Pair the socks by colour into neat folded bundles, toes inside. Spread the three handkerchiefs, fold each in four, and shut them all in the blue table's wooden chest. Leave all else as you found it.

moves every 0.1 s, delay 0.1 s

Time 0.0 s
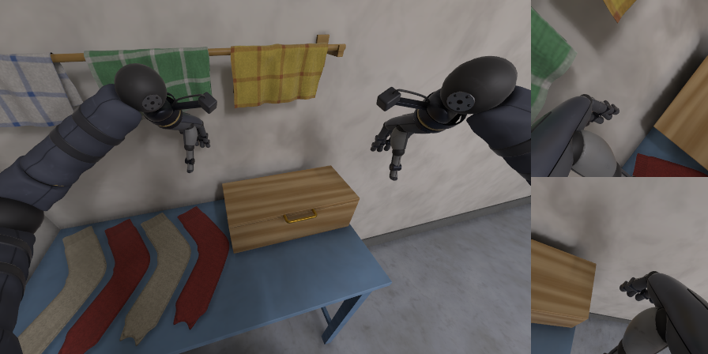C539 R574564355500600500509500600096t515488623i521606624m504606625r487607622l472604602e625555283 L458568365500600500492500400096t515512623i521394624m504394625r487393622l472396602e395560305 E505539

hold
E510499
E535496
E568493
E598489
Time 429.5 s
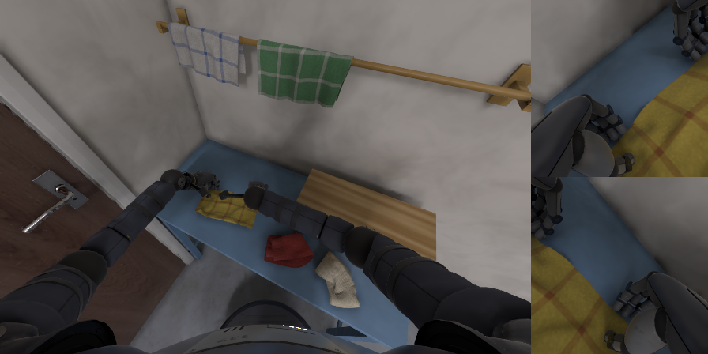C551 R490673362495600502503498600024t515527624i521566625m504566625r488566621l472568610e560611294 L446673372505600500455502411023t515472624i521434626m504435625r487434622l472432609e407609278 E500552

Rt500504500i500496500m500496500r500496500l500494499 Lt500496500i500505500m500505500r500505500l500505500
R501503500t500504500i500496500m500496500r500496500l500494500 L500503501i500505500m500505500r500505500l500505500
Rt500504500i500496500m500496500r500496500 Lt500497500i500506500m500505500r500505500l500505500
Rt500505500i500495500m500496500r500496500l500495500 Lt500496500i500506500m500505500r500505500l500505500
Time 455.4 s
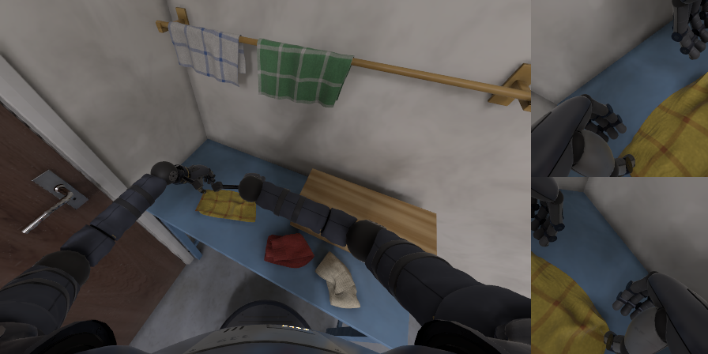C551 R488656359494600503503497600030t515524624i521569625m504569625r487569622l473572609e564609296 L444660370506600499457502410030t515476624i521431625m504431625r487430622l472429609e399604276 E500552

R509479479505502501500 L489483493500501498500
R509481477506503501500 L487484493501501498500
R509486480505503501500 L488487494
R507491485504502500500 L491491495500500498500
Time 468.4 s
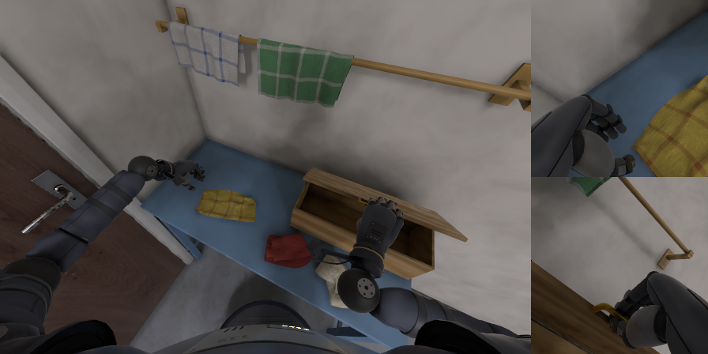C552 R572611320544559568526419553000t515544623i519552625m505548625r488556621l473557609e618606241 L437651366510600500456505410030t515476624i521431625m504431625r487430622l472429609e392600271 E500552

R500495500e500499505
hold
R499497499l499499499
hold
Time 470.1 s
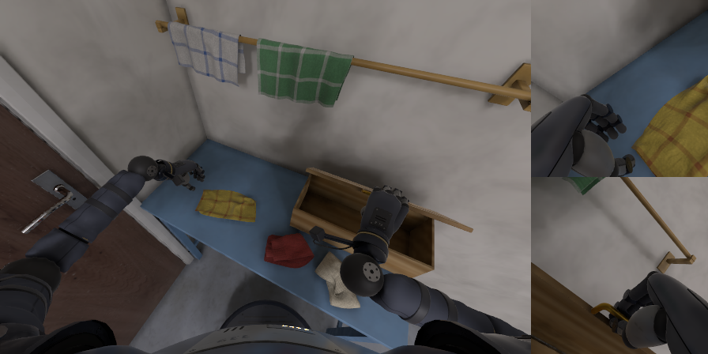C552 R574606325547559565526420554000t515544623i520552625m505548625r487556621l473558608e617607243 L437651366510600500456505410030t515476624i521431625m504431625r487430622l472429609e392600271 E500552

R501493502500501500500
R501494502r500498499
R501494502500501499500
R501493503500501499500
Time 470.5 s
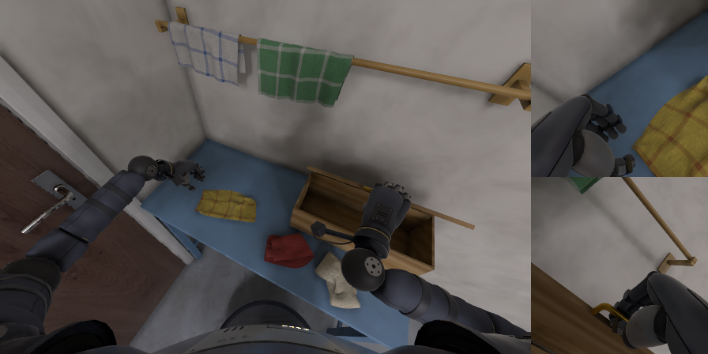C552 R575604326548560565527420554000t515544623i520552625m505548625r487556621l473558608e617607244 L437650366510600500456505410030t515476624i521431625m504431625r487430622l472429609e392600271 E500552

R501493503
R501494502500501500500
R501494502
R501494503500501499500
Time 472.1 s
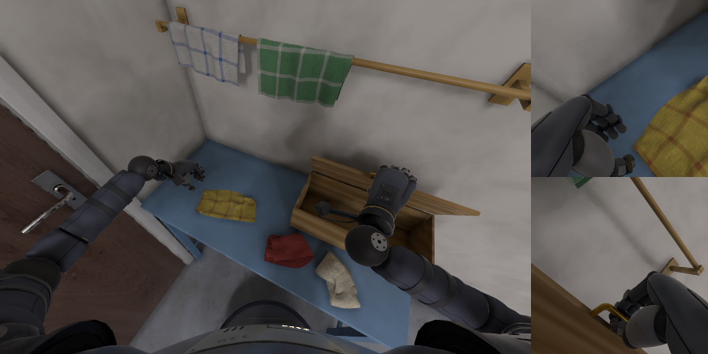C552 R579599334551560561527421555000t515544623i520552625m505548625r487557621l473558608e616607250 L437651366510600500456505410030t515476624i521431625m504431625r487430622l472429609e392600271 E500552

R501495503500501500500
R501494503
R501494503500501500500
R501495503500501499500
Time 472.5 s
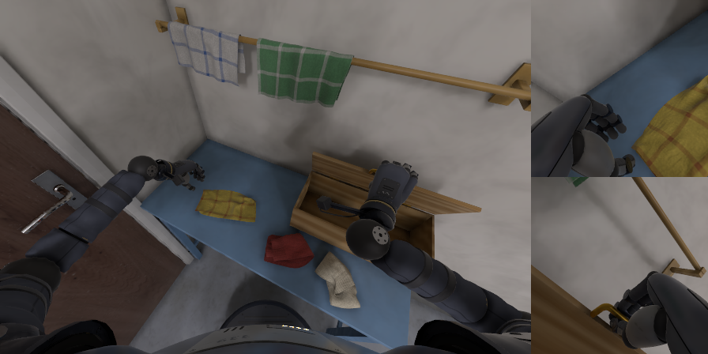C552 R580597336552561560528421555000t515544623i520552625m505548625r487557622l473558608e615607252 L437650366510600500456505410030t515476624i521431625m504431625r487430622l472429609e392600271 E500552

R501496503499501499500
R501495503
R501495503500501500500
R501496503
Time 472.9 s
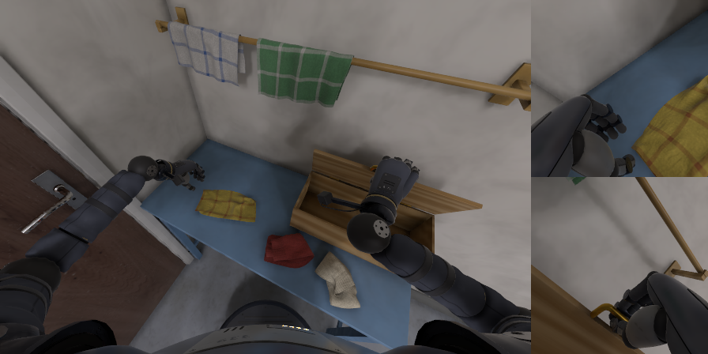C552 R581596338553561559528422556000t515544623i520552625m505548625r487557622l473558608e615607254 L437650366510600500456505410030t515476624i521431625m504431625r487430622l472429609e392600271 E500552

R501496503
R502495503499501499500
R502495503
R501496503
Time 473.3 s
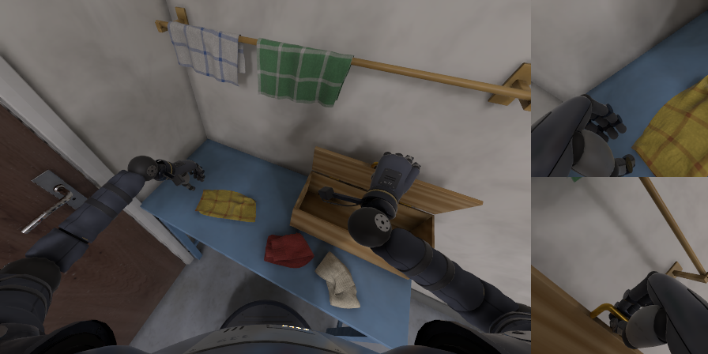C552 R582595340554561558528422556000t515544623i520552625m505548625r487557622l473558608e615607255 L437651366510600500456505410030t515476624i521431625m504431625r487430622l472429609e392600271 E500552

R501496503500501500500e501498505
R501496503
R502496503
R502496503499501499500r501496499
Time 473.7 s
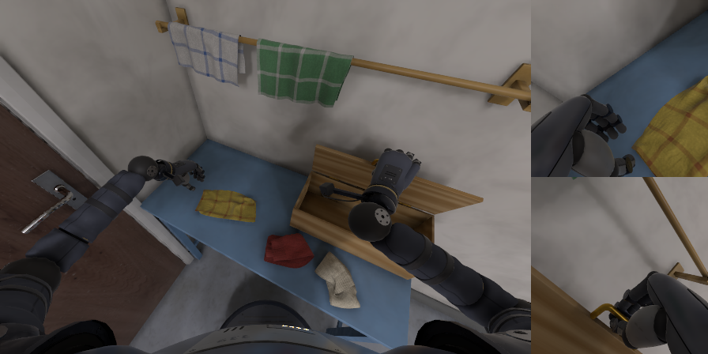C552 R583595342554561558528422556000t515544623i520552625m505548625r487557622l473558608e615606257 L437651366510600500456505410030t515476624i521431625m504431625r487430622l472429609e392600271 E500552

R501496503
R501497503500501500500
R502496503500501500500
R502496504r500495498
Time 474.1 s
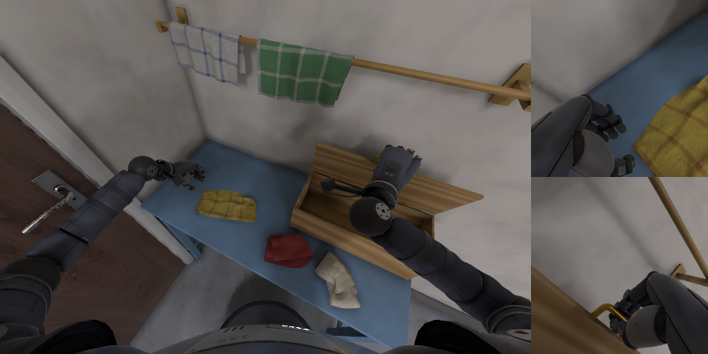C552 R584594344555561556528423557000t515544623i520552625m505548625r488557622l473558608e615606259 L437651366510600500456505410030t515476624i521431625m504431625r487430622l472429609e392600271 E500552

R501496504
R501497503499501500500
R502497503
R502496503500501499500
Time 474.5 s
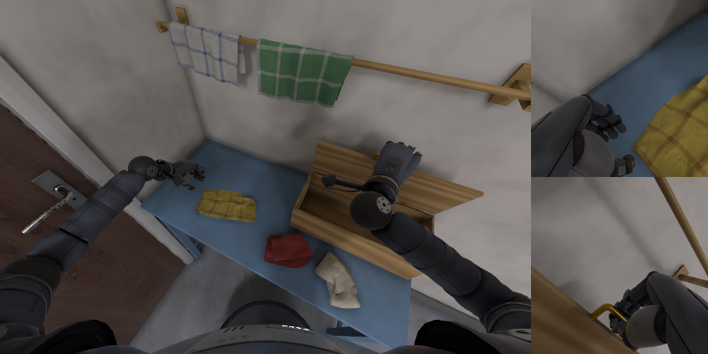C552 R586594346556562555529423557000t515544623i520552625m505548625r487556622l473558608e615606260 L437651366510600500456505410030t515476624i521431625m504431625r487430622l472429609e392600271 E500552

R501496503500501499500
R502497504
R502497504500501500500
R501497503
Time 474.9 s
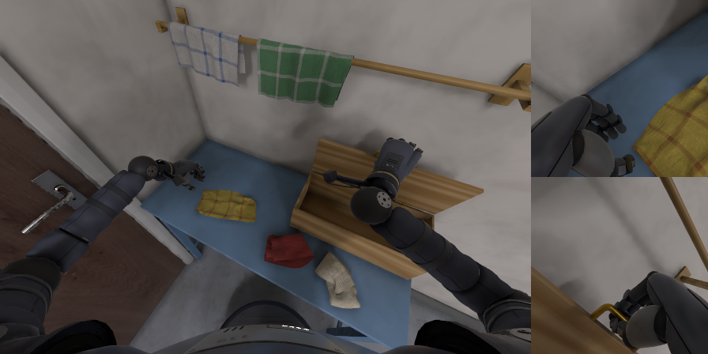C552 R587593349557562555529423557000t515544623i520552625m505548625r487556622l473558608e614606261 L437651366510600500456505410030t515476624i521431625m504431625r487430622l472429609e392600271 E500552

R501497503499501500500
R502497504
R502497504500501499500
R501497503500501499500
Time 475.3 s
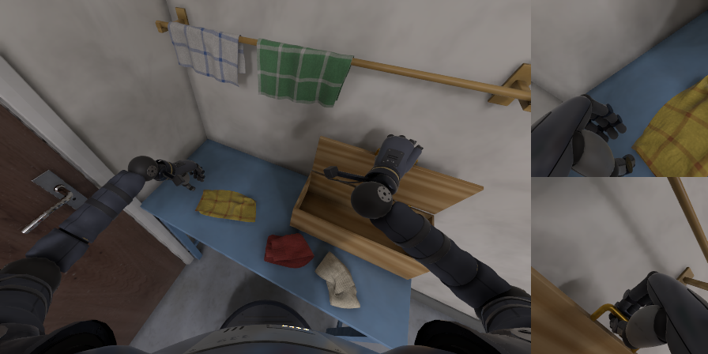C552 R588593351558562554529423558000t515544623i520552625m505548625r487556622l473558608e614606263 L437651366510600500456505410030t515476624i521431625m504431625r487430622l472429609e392600271 E500552

R501497503499501500500
R502497504499501500500
R502497504
R502498504500502500500
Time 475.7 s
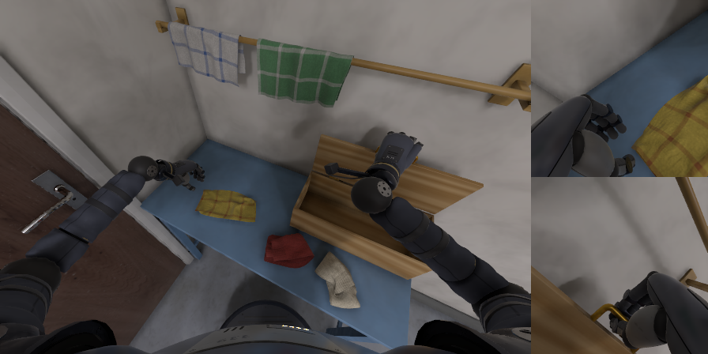C552 R589592353558562552529424558000t515544623i520552625m505548625r487556622l473558608e614606264 L437651366510600500456505410030t515476624i521431625m504431625r487430622l472429609e392600271 E500552

R502498504
R501498503500501499500e501497505
R501498503499501499500
R502498504
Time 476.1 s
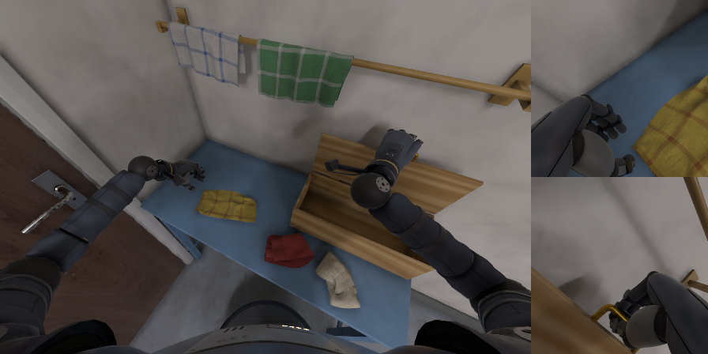C551 R590592355560562551529424558000t515544623i520552625m505548625r487556622l473558608e613605266 L437651366510600500456505410030t515476624i521431625m504431625r487430622l472429609e392600271 E500552

R502498505
R502498504500501500500
R502498504
R502498504499501500500
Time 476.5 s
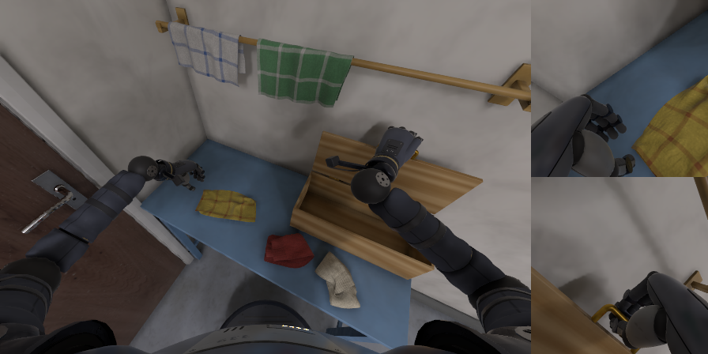C551 R591592357560562550530424558000t515544623i520552625m505548624r487556622l473558608e613605267 L437651366510600500456505410030t515476624i521431625m504431625r487430622l472429609e392600271 E500552

R502498504
R502499504500501499500
R502499504500501499500
R501499503
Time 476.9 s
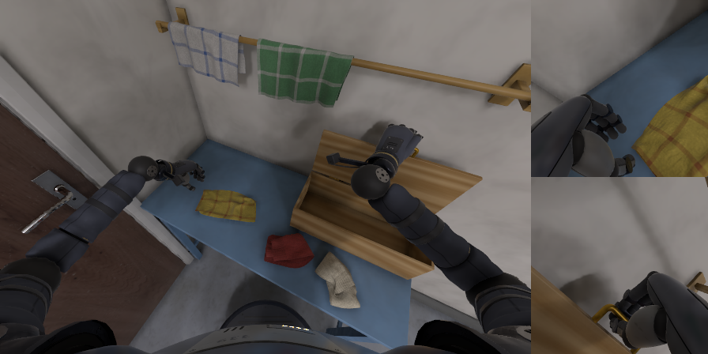C551 R592593360561562549530425559000t515544623i520552625m505548624r487556622l473558608e613605268 L437651366510600500456505410030t515476624i521431625m504431625r487430622l472429609e392600271 E500552

hold
R500499500
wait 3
R500499501499501500500
R500499503498501500500
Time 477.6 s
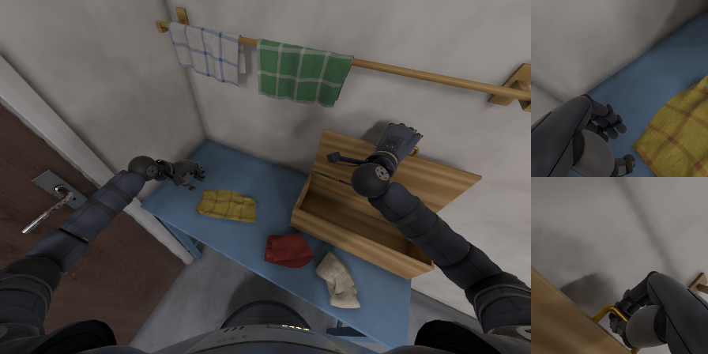C551 R593593360561562549530425559000t515544623i520552625m505548624r487556622l473558608e612605269 L437651366510600500456505410030t515476624i521431625m504431625r487430622l472429609e392600271 E500552

R501499504
R501499503
R501499503
R501499503
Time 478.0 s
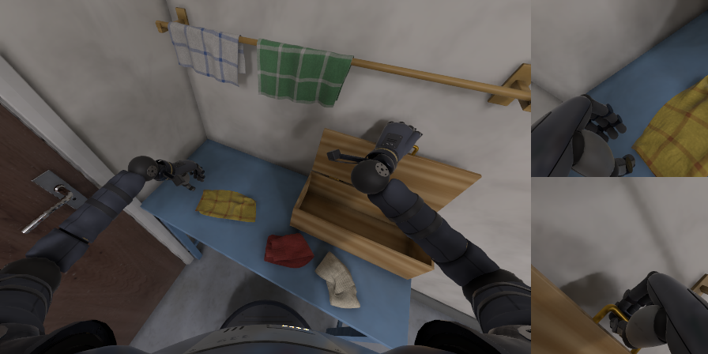C551 R593593362561563548530426560000t515544623i520552625m505548624r487556622l473558608e612604270 L437651366510600500456505410030t515476624i521431625m504431625r487430622l472429609e392600271 E500552

R501500503499501500500
R501500503
R501500503
R501500503
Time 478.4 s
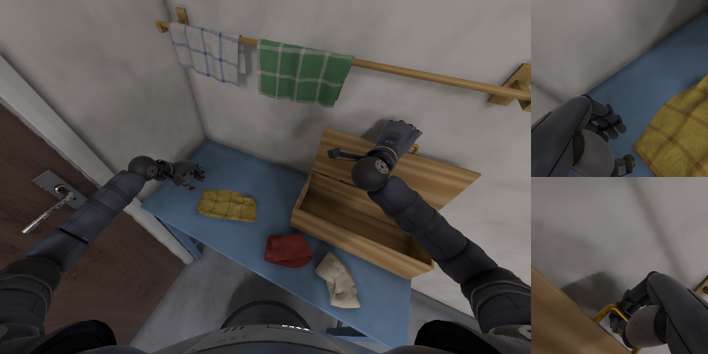C551 R594593364562563547530426560000t515544623i520552625m505548624r487555622l473558608e612604271 L437651366510600500456505410030t515476624i521431625m504431625r487430622l472429609e392600271 E500552

R501500504
R501501504500501499500
R501501503
R501500503
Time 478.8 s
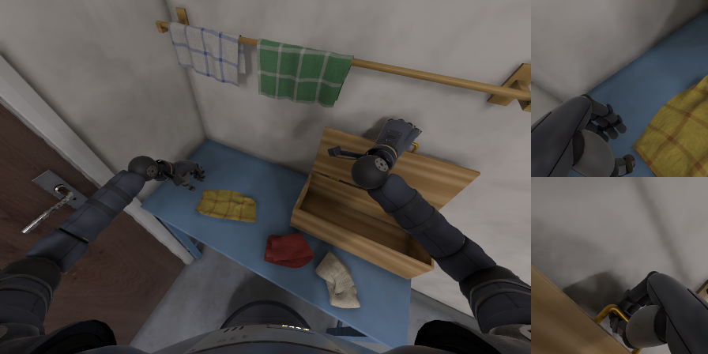C551 R595594365562563546530426560000t515545622i520552625m505548624r487554621l473558608e611604272 L437651366510600500456505410030t515476624i521431625m504431625r487430622l472429609e392600271 E500552

hold
hold
R499498499l500501500
R498498498t502514493i500491496m500499498r500501500l499502501
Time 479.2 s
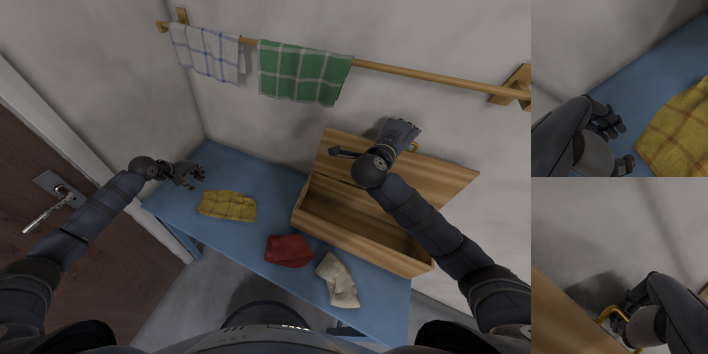C551 R595594366563563546530426560000t515545622i520552625m505548624r487554621l473558608e611604272 L437651366510600500456505410030t515476624i521431625m504431625r487430622l472429609e392600271 E500552

R497497498t501499499i500503499m499507500r500507501l499507501
R497496498t500485502i500510500m499520503r500513501l500509501
R497497498t500481502i500511500m499515501r500512500l500508500
R498499498499500500500t500482502i500512501m500512500r500508500l500506500
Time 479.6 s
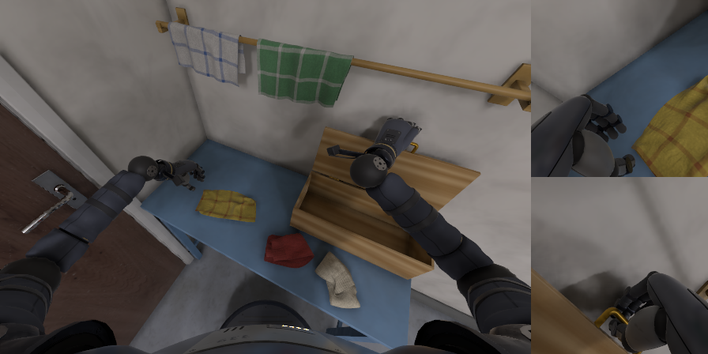C551 R594593365563563546530426560013t515534623i521560625m504564626r487565622l473567610e611605272 L437651366510599500456505410030t515476624i521431625m504431625r487430622l472429609e392600271 E500552

R499500499t500490501
R499501500t500490501l500502500
R498501499t500490501
R496500497t501490502
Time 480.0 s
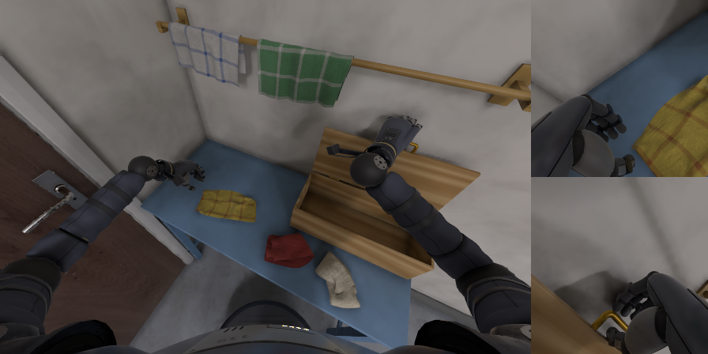C551 R594592365563563546530426560023t514529623i521568625m504568625r487568622l472570609e610605273 L437651366510600500456505410030t515476624i521431625m504431625r487430622l472429609e392600271 E500552

R494497496t501490502
R492495494t502491502
R489492492e497499506
R488489492
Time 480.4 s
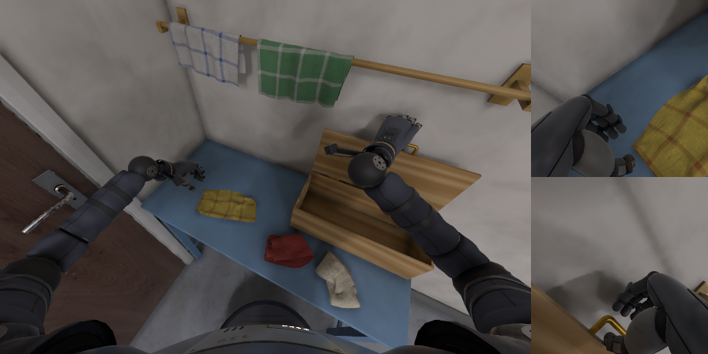C551 R590589362563563546530426560032t515521625i521568625m504568625r487568622l472570609e609605274 L437651366510599500456505410030t515476624i521431625m504431625r487430622l472429609e392600271 E500552

R492492495t500502500
Rt500505499
Rt499506499
R501500500
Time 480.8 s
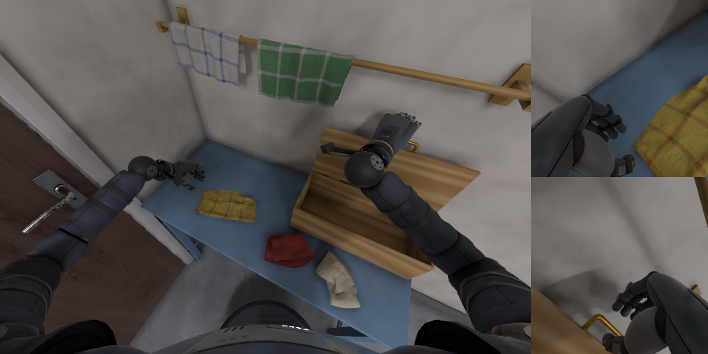C551 R588587361563563546530426560030t516523625i521568625m504568625r487568622l472570609e608605276 L437651366510599500456505410030t515476624i521431625m504431625r487430622l472429609e392600271 E500552

R499500499t500497500i500505500m500505500r500505500l500505500
R493499495499497501500t500488500i500513500m500512500r500511500l500511500
R486499490498494503500r500512500l500511500
R478500485497491504500l500508500
R472501483496489505500r500503500
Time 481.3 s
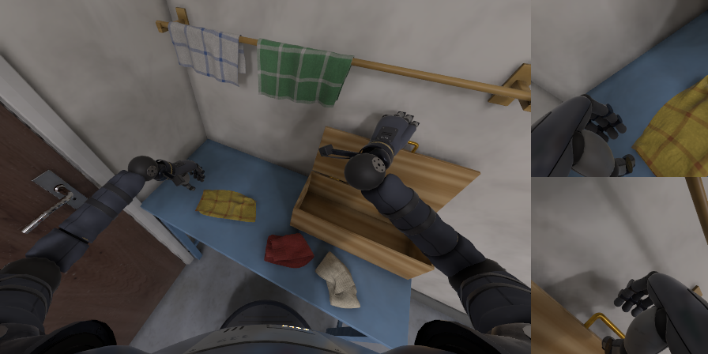C551 R584587358558566548528428564049t515515624i521579626m504579625r487579622l472581610e608606274 L437651366510599500456505410030t515476624i521431625m504431625r487430622l472429609e392600271 E500552

R471502484495488505500e499503497
R472503487495487504500e500501498
R475504490495487504500
R477505493494488504500
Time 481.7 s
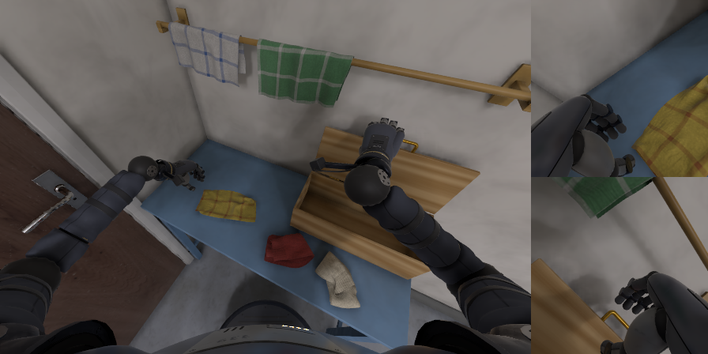C551 R572588352545572552521434572052t515513624i521581626m504580625r487581622l472583610e607607273 L437651366510599500456505410030t515476624i521431625m504431625r487430622l472429609e392600271 E500552

R477507496494488504500
R478510498494487504500
R478512499494487503500
R479514499493487503500
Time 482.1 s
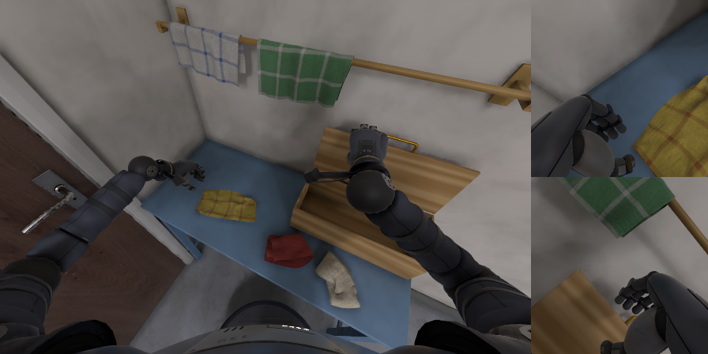C551 R560592350529580553508443582052t515513624i521581626m504580625r487581622l472583610e606608272 L437651366510599500456505410030t515476624i521431625m504431625r487430622l472429609e392600271 E500552

R479516500493487503500
R480517501494487502500e505497497
R480518501494487502500e506497498
R479518501493487502500
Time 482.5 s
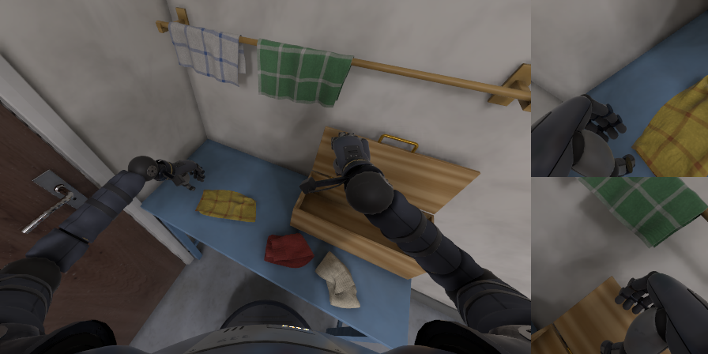C551 R550600350516586549493452587052t515513624i521581626m504580625r487581622l472583610e608608271 L437651366510599500456505410030t515476624i521431625m504431625r487430622l472429609e392600271 E500552

R478518502494487502500
R478517502495487502500
R477517501494487502500
R476516501494488501500
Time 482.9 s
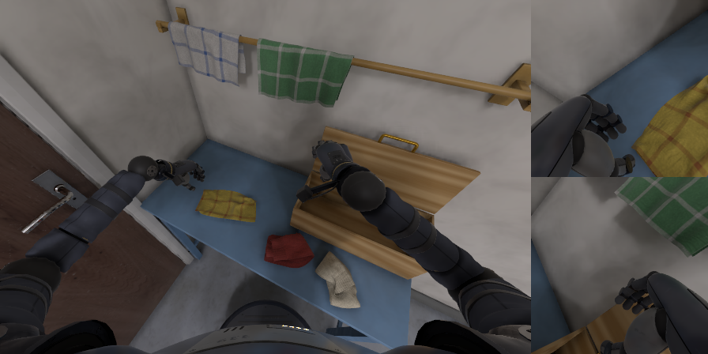C551 R540608350505591542476460589052t515513624i521581626m504580625r487581622l472583610e607608272 L437651366510599500456505410030t515476624i521431625m504431625r487430622l472429609e392600271 E500552

R476516502495488501500
R475516502495487501500
R474515501495486500500
R474514501494486500500
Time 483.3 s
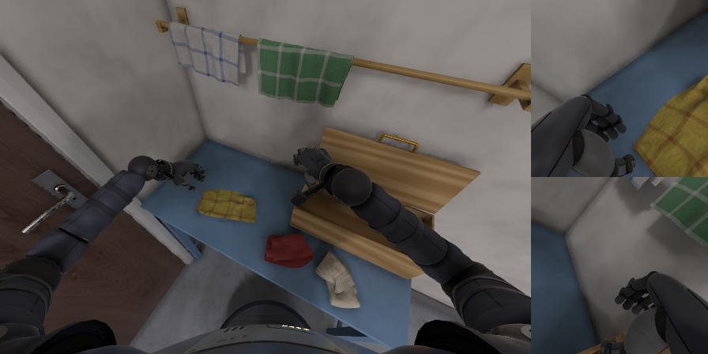C551 R528615350496594534459467585052t515513624i521581626m504580625r487581622l472583610e604608276 L437651366510600500456505410030t515476624i521431625m504431625r487430622l472429609e392600271 E500552

R474514502494486500500
R472515502494486500500
R472515502494486500500
R472515502494485499500
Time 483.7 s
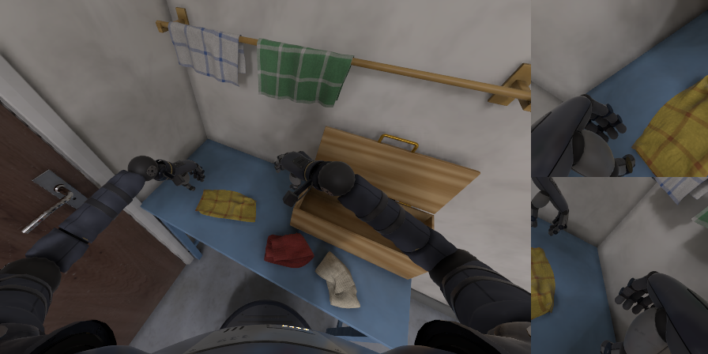C551 R516622351491597524441475577052t515513624i521581626m504580625r487581622l472583610e599607283 L437650366510600500456505410030t515476624i521431625m504431625r487430622l472429609e392600271 E500552

R472516502494485499500
R472516503495486499500
R472516503495487498500
R472517503495487498500
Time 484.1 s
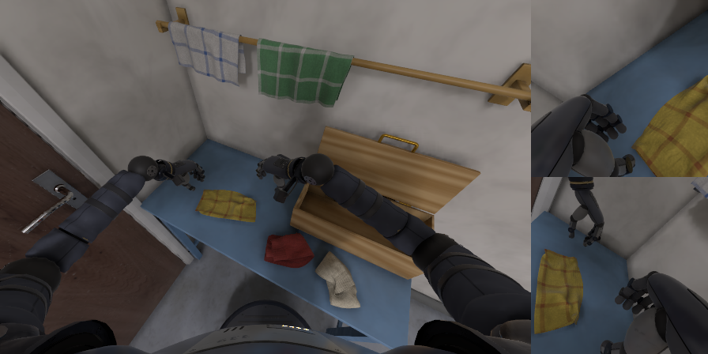C551 R503630351489599513425483564052t515513624i521581626m504580625r487581622l472583610e591606291 L437651366510600500456505410030t515476624i521431625m504431625r487430622l472429609e392600271 E500552

R471518503496487498500
R472519503497488498500
R473519504498489497500
R473520504499489497500
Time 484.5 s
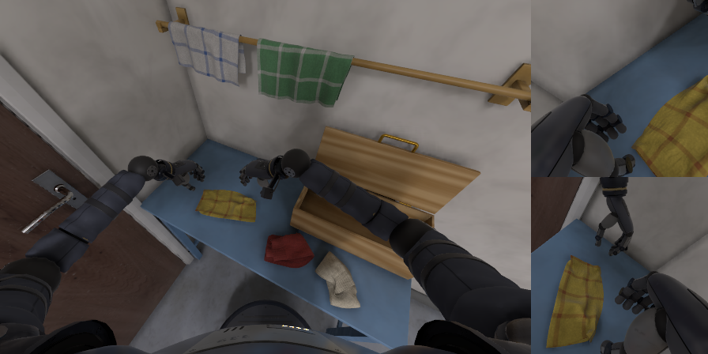C551 R490638352491599505413490549052t515513624i521581626m504580625r487581622l472583610e580604297 L437651366510600500456505410030t515476624i521431625m504431625r487430622l472429609e392600271 E500552

R473522504499490497500
R473525504499491497500
R473525505499491497500
R474527505499491497500
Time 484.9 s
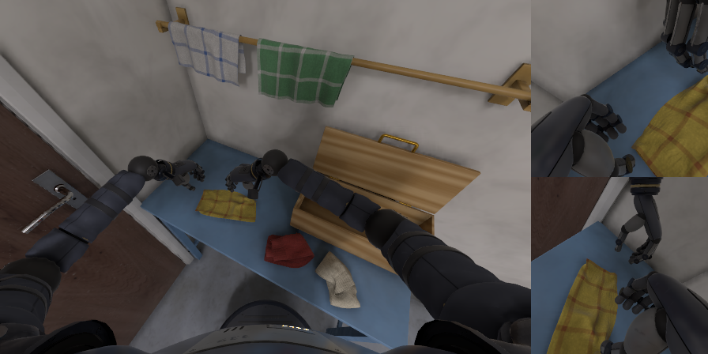C551 R478648354496600502406496535052t515513624i521581626m504580625r487581622l472583610e566603302 L437651366510600500456505410030t515476624i521431625m504431625r487430622l472429609e392600271 E500552

R474528506500491497500
R475528505500492497500e462489508
R479523504499494498500e468486509
R486517504500496498500e476488507
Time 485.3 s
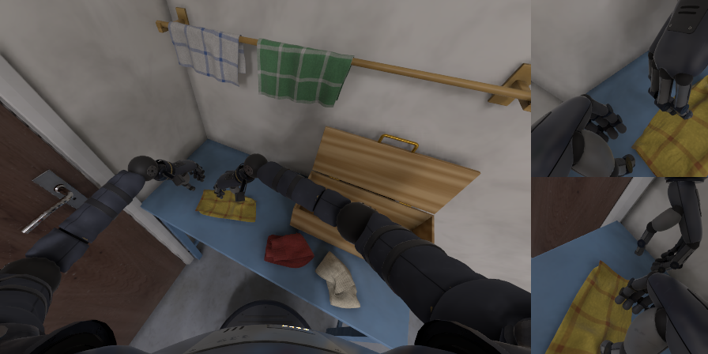C551 R467661356501600500403501522052t515513624i521581626m504580625r487581622l472583610e550599305 L437651366510600500456505410030t515476624i521431625m504431625r487430622l472429609e392600271 E500552

R494509502500498499500e488494503
hold
hold
hold
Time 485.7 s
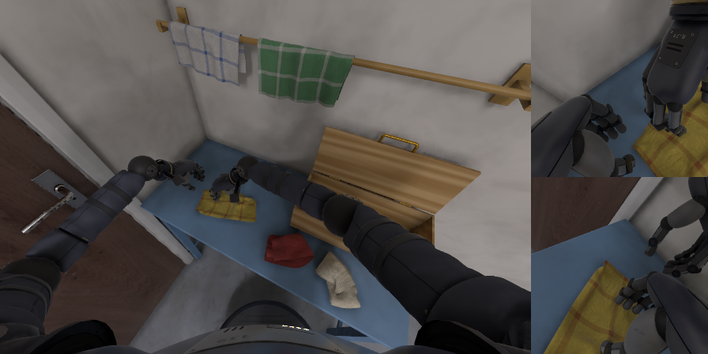C551 R464664357502600499402502519052t515513624i521581626m504580625r487581622l472583610e547597306 L437650366510599500456505410030t515476624i521431625m504431625r487430622l472429609e392600271 E500552

R500502500
R500505500e499498501
R500508499e498498501
R501510500e497499500
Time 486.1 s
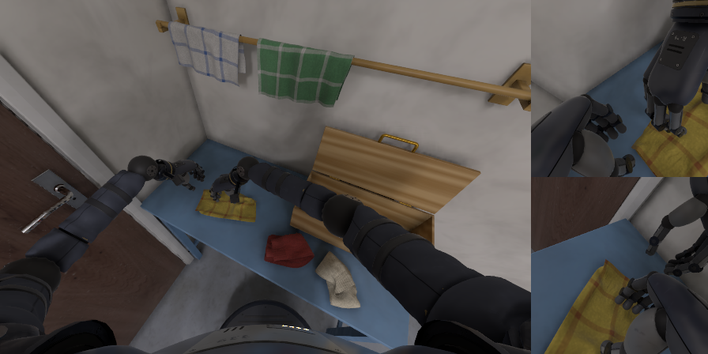C551 R465666357502600499402502520052t515513624i521581626m504580625r487581622l472583610e546596306 L437650366510599500456505410030t515476624i521431625m504431625r487430622l472429609e392600271 E500552

R500511499e496500499
R500510500e496499499
R501508500e497499500
R501506500e498498500
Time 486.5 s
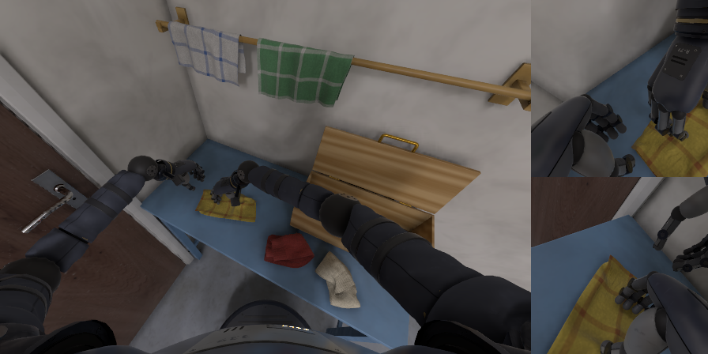C551 R465670357502600499402502520052t515513624i521581626m504580625r487581622l472583610e544596306 L437650366510599500456505410030t515476624i521431625m504431625r487430622l472429609e392600271 E500552

R500503500
hold
hold
hold
R500501500
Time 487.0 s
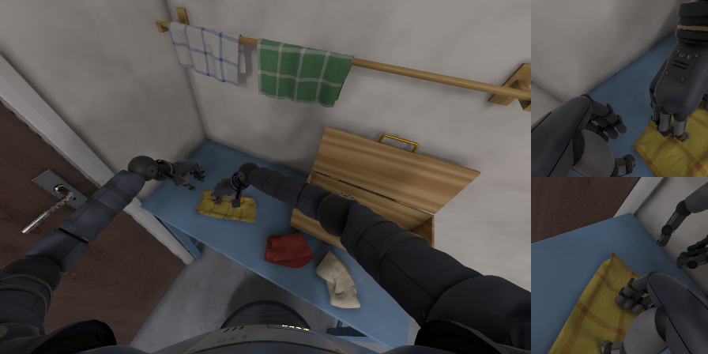C551 R465671357502600500402502520052t515513624i521581626m504580625r487581622l472583610e544596306 L437651366510599500456505410030t515476624i521431625m504431625r487430622l472429609e392600271 E500552

R500502500
R500503499
R501503499
R501502500
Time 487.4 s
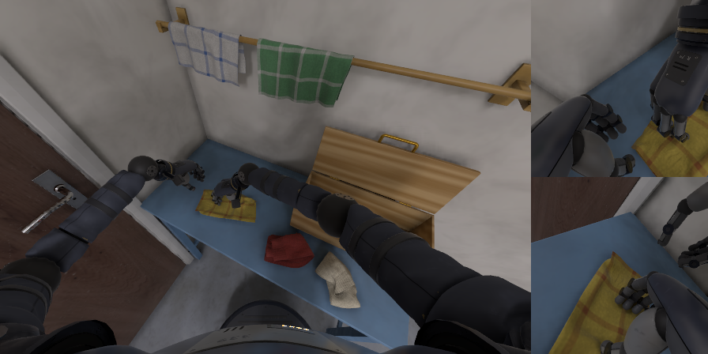C551 R465672357502600499402502520052t515513624i521581626m504580625r487581622l472583610e543596306 L437651366510599500456505410030t515476624i521431625m504431625r487430622l472429609e392600271 E500552

hold
R500501500
hold
Ri501499500
Rm500501501
Rt500505500i500496500m500497500r500496500l500497500
Rt500512500i500488500m500488500r500488500l500490500
